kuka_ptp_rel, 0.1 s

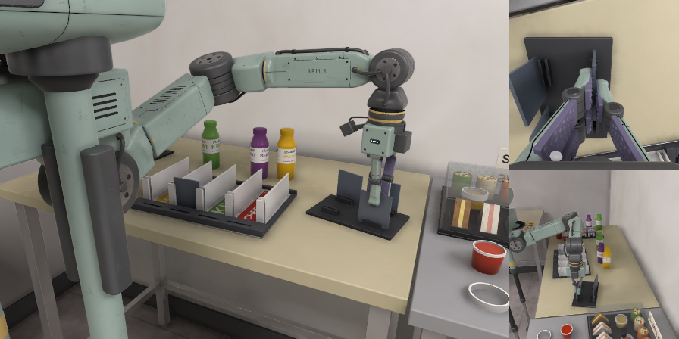R joints -2 109 84 94 -109 -94 8, 577 -381 925, 0 0 -100, -98 20 0, 3. Torso joints 593. Base. Camera -177 -479 1241, 84 41 -34, 44 -90 1

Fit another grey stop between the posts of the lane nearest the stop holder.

PTP_REL {A1 -0.19, A2 0.54, A3 -0.94, A4 -0.26, A5 -0.61, A6 -0.92, A7 0.05}
GRIP(0.0)
